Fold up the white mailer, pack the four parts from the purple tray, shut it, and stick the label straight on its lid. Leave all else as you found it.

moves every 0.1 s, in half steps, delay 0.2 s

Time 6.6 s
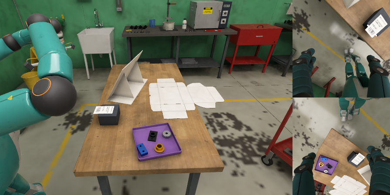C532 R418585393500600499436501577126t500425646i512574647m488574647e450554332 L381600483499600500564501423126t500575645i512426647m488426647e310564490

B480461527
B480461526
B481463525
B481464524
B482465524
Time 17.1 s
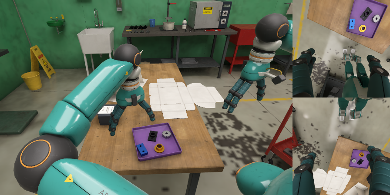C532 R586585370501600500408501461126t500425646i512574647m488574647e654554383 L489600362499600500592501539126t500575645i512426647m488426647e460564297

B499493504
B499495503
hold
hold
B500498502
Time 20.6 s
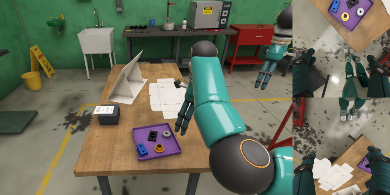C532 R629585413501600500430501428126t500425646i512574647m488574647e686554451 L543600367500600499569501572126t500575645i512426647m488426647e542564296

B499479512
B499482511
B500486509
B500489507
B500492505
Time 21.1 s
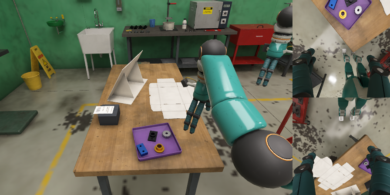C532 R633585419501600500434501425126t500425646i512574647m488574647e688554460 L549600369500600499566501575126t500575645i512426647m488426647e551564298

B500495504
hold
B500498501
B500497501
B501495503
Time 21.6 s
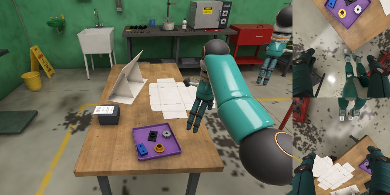C532 R633585420501600500435501424126t500425646i512574647m488574647e688554462 L550600369500600499565501576126t500575645i512426647m488426647e553564298

B502493504
B503490506
B503488507
B503487508
B504485509
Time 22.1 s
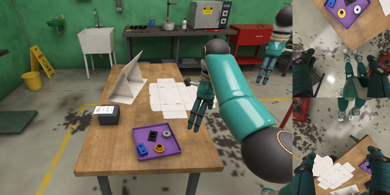C532 R633585423501600500436501423126t500425646i512574647m488574647e687554466 L551600371500600499564501577126t500575645i512426647m488426647e556564300

B505483510
B505481512
B506479513
B506477514
B507475515
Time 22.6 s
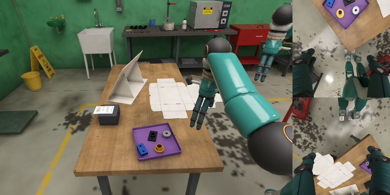C532 R634585430501600500439501421126t500425646i512574647m488574647e686554475 L554600374500600499561501580126t500575645i512426647m488426647e561564304

B507474516
B507472516
B508471517
B509470518
B509468520
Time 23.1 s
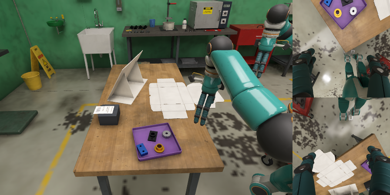C532 R635585440501600500444501417126t500425646i512574647m488574647e684554489 L558600380500600499556501583126t500575645i512426647m488426647e570564311

B509467520
B509466521
B509465521
B510463522
B511462523
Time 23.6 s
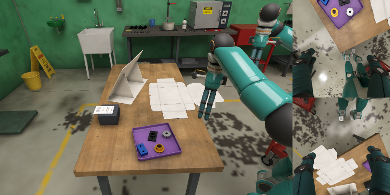C532 R635585454501600501450501413126t500425646i512574647m488574647e680554506 L563600388500600499549501587126t500575645i512426647m488426647e580564320

B511462523
B511461523
B511460524
B511460525
B511460525
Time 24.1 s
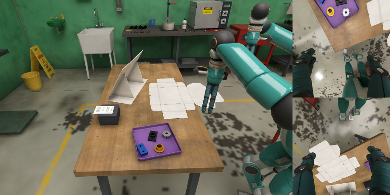C532 R633585469501600501458501409126t500425646i512574647m488574647e674554526 L567600398500600499542501591126t500575645i512426647m488426647e590564332

B511460524
B511459524
B512459525
B512459525
B511460524
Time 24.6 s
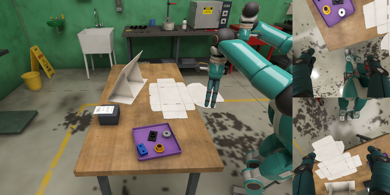C532 R630585486501600501466501406126t500425646i512574647m488574647e666554546 L571600408500600499533501594126t500575645i512426647m488426647e600564344

B511460524
B511460524
B511461524
B511461524
B511462523
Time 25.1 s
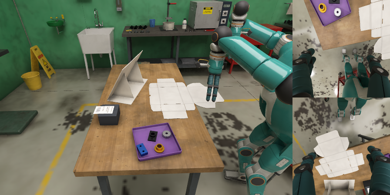C532 R626585502500600501475501403126t500425646i512574647m488574647e655554565 L574600419500600499524501597126t500575645i512426647m488426647e609564358

B511462523
B510464522
B509465522
B509466521
B509467520
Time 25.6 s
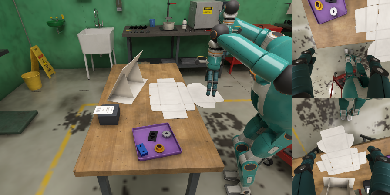C532 R620585516500600501484501401126t500425646i512574647m488574647e645554581 L576600429500600499516501599126t500575645i512426647m488426647e616564371

B509468519
B509469518
B508470518
B507472517
B507474516
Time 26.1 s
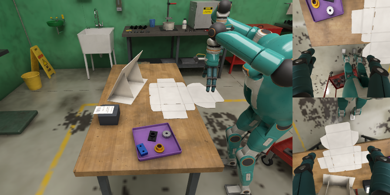C532 R615585528500600501491501400126t500425646i512574647m488574647e634554594 L577600438500600499509501600126t500575645i512426647m488426647e621564383

B507476515
B506478514
B506479512
B505481511
B504483510
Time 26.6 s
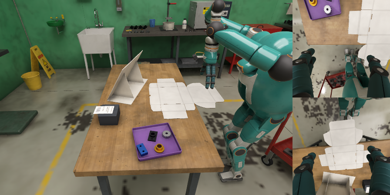C532 R610585537500600501497501400126t500425646i512574647m488574647e626554604 L577600445500600499503501600126t500575645i512426647m488426647e624564392

B504485509
B504486508
B503488507
B502491506
B502493505
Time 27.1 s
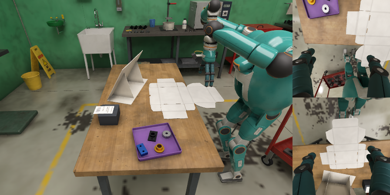C532 R606585542500600501500501400126t500425646i512574647m488574647e621554610 L577600449500600499499501600126t500575645i512426647m488426647e625564398

B501495503
hold
hold
hold
hold
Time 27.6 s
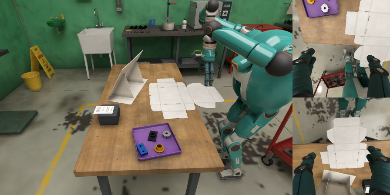C532 R605585544500600501501501400126t500425646i512574647m488574647e619554611 L577600451500600499498501600126t500575645i512426647m488426647e626564399

hold
hold
R502522516484500500500t500506500i500494500m500494500e531506547
R505546532468500499500t500512500i500488500m500488500e560524589
R507556544462500499500t500511500i500489500m500489500
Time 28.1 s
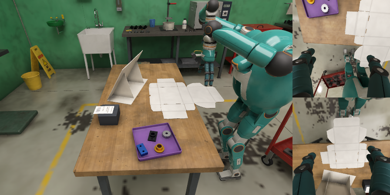C532 R605585544500600499502499400126t500425646i512573647m488573647e621554615 L577600451500600499498501600126t500575645i512426647m488426647e626564399

R507558542462500499500t500509499i500490499m500490499
R505556540462500501500t500507500i500489500m500489500e588552584
R505556538462500499500t500506500i500489500m500489500e597542574
R505556538462500499500t500506500i500488500m500488500e603522562
R505558540462500499500t500507500i500489500m500489500
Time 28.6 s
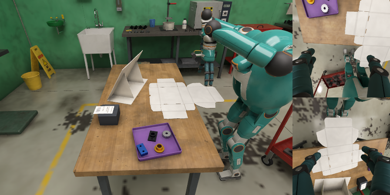C532 R607601554501594466502466406098t500441646i512555647m488555647e644566639 L577600451500600499498501600126t500575645i512426647m488426647e626564399

R505560540464500499500t500507500i500489500m500489500
R505558538464500499500t500508500i500488500m500488500
R505558538462500499500t500508500i500488500m500488500
R505560540462500499500t500509500i500488500m500488500
R505560542464500501500t500509500i500489500m500489500
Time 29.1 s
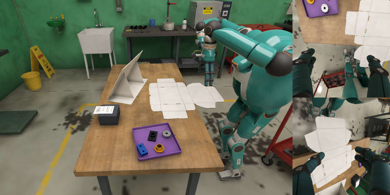C532 R610616563502576435501435424070t500451646i512539647m488539647e668566648 L577600451500600499498501600126t500575645i512426647m488426647e626564399

R505562540464500501500t500509500i500495500m500495500
R505562538464500501500t500512500i500495500m500495500e510532506
R505560536464500501500t500512500e506550508
R505560536464500499500t500502499i500496499m500496499e510584508
R507560538462500499500t500509498i500491498m500491498e514610504
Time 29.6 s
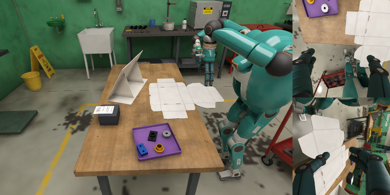C532 R611631573501550413501413450044t500466646i512527647m488527647e673573650 L577600451500600499498501600126t500575645i512426647m488426647e626564399

R509562538462500499500t500503499i500498499m500498499e516620496
R507562536464500501500t500510498i500495499m500495499e516622486
R507564534464500501500t500500501i500504501m500504501e513624474
R507566530466500499500t500499501i500504501m500504501e509620464
R506566518476500500500e503604460
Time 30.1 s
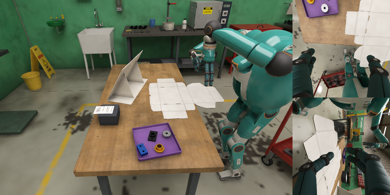C532 R613646583501517401501401483028t500476644i512521646m488521646e677604648 L577600451500600499498501600126t500575645i512426647m488426647e626563399

R502560506486500500500e499582460
R500554498494500500500e497564464
R502554492e495554468
R500554490e495550466
R498552490500500500500e491544466
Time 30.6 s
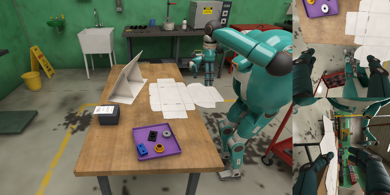C532 R614663586501500400500400500034t500473645i512525646m488525646e677626637 L577600451500600499498501600126t500575645i512426647m488426647e626564399

R500552490e487536468
R500550492
R500530494
hold
hold
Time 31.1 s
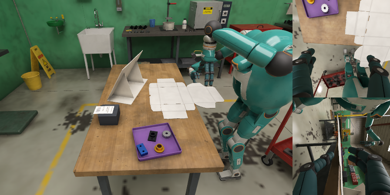C532 R614676584502500400500400500035t500473645i512525646m488525646e674635630 L577600451500600499498501600126t500575645i512426647m488426647e626563399

hold
R496500484
R495500468
R497500460
R501500460e514518488
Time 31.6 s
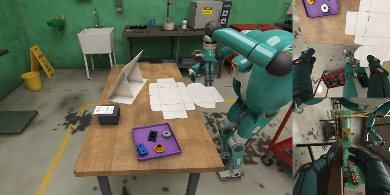C532 R614676580502500400500400500035t500473645i512525646m488525646e674636629 L577600451500600499498501600126t500575645i512426647m488426647e626563400

R501500462e516518486
R501500464
R498498478
hold
hold
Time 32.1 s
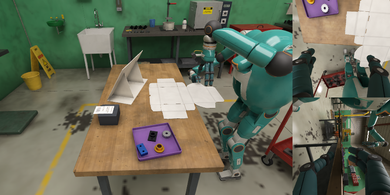C532 R614676571502500400500400500035t500473645i512525646m488525646e677639627 L577600451500600499498501600126t500575645i512426647m488426647e626563399

hold
Rt500505500i500495500m500495500
hold
Rt500505500i500495500m500495500
Rt500505500i500495500m500495500
Rt500505500i500495500m500495500
Rt500505500i500495500m500495500
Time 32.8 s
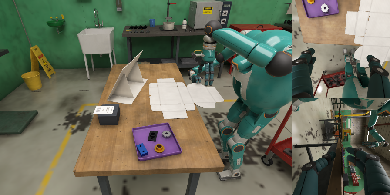C532 R614676571502500400500400500025t500478645i512520647m488520647e677639627 L577600451500600499498501600126t500575645i512426647m488426647e626564399

Rt500505500i500495500m500495500
Rt500505500i500495500m500495500
Rt500505500i500495500m500495500
Rt500505500i500495500m500495500
Rt500505500i500495500m500495500
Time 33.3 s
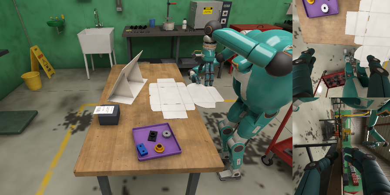C532 R614676571502500400500400500010t500486645i512513647m488513647e677639627 L577600451500600499498501600126t500575645i512426647m488426647e626564399

Rt500505500i500495500m500495500
Rt500505500i500495500m500495500
Rt500504498i500497498m500497498
Rt500512493i500490495m500490495
Rt500520488i500484492m500484492
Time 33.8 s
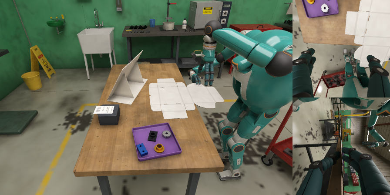C532 R614676571502500400500400500000t500491646i512508647m488508647e677639627 L577600451500600499498501600126t500575645i512426647m488426647e626564399

Rt500521487i500484491m500483491
Rt500521488i500483492
hold
hold
R500492498516500500500
R500484496532500499500
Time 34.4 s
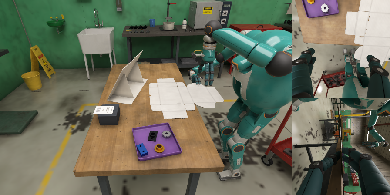C532 R614676571502500400500400500000t500493644i512507646m488507646e677639627 L577600451500600499498501600126t500575645i512426647m488426647e626564399

R502480496538500499500
R502480496538500501500
R500480496538500501500
R498480494538500501500e497438540
R500482492538500501500e491436538
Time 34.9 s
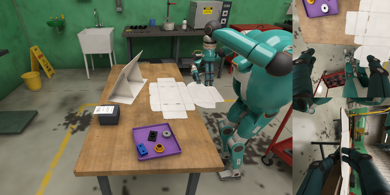C532 R614672569502532405500405468000t500492645i512507646m488507646e681627638 L577600451500600499498501600126t500575645i512426647m488426647e626564399

R500482492538500501500e485438532
R500484490536500499500e479440526
R498482488538500501500
R500486486538500501500
R500486486538500501500i500485492m500485493
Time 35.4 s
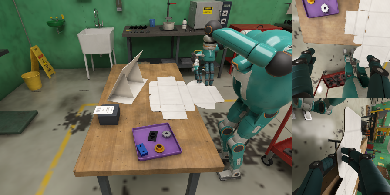C532 R614669567502563422501422437000t500491645i512506646m488506645e676610645 L577600451500600499498501600126t500575645i512426647m488426647e626563400

R500486484538500499500
R502488482538502499500
R507490472536506499500
R509492460532512497500
R513494448528520497500
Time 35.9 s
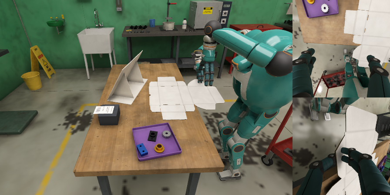C532 R615666563500585448500448415000t500491645i512506645m488506645e665602646 L577600451500600499498501600126t500575645i512426647m488426647e626563400

R515496440526526497500
R513496436526526497500
R509496434526526495500
R507496434526524493500
R505496434526522493500t500523486i500486494
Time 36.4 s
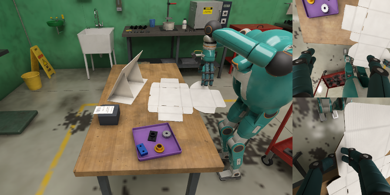C532 R617665548494596471480471407000t500491645i512506645m488507646e648612634 L577600451500600499498501600126t500575645i512426647m488426647e626563400

R503496434526522493500
R503498434524522490500
R503498434522520490500e426508397
R501500434520520490500e428480405
R501500432514522492500e436466415
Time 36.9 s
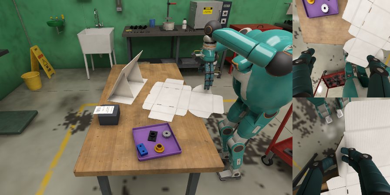C532 R618664531497600494460493408000t500491645i512506645m488507646e626620607 L577600451500600499498501600126t500575645i512426647m488426647e626563400

R501498430506522496500e449466425
R505500430502522498500e467486429
R503500428500522498500
R503500428500522498500e485502428
R503500428500524500500e481484432
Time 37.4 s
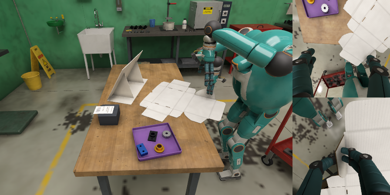C532 R619664512500600501443501418000t500491645i512506645m488507646e614615585 L577600451500600499498501600126t500575645i512426647m488426647e626564399

R503498428500524500500e485484432
R503498430500524500500
R505500430500528500500
R505500430500530500500
R507500432500534498500
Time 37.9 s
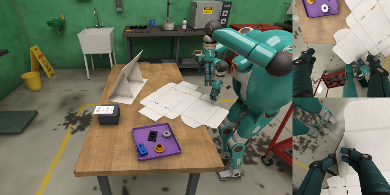C532 R619664493500600501425501434000t500491645i512506645m488507646e612614566 L577600451500600499498501600126t500575645i512426647m488426647e626564399

R505500438500536498500
R501500448500538500500
R495500456500538500500
R487500464500538500500i500487494m500484493
R479498470500538500500
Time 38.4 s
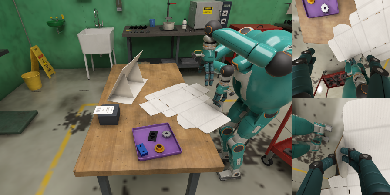C532 R620664477501600501408501462000t500491645i512506645m488507646e615615550 L577600451500600499498501600126t500575645i512426647m488426647e626564399

R468500475500538500500
R456500479498538500500
R448500487498538500500
R442500495500538500500t500524485
R436500501500538500500
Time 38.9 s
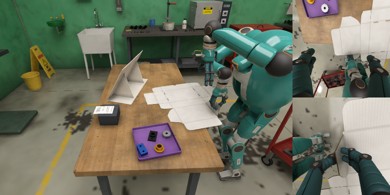C532 R610664471500600500400500496000t500491645i512506645m488507646e617614544 L577600451500600499498501600126t500575645i512426647m488426647e626564399

R434500505500538500500
R432500507500536500500
R436500505500532500500
R460502503500520500500
R486500500
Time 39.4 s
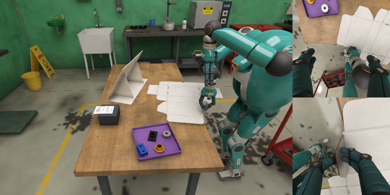C532 R592664472500600501404500529000t500492645i512506645m488507646e616611541 L577600451500600499498501600126t500575645i512426647m488426647e626564399

hold
hold
R500500500498500500500
R500500502
R502500506 B501502501
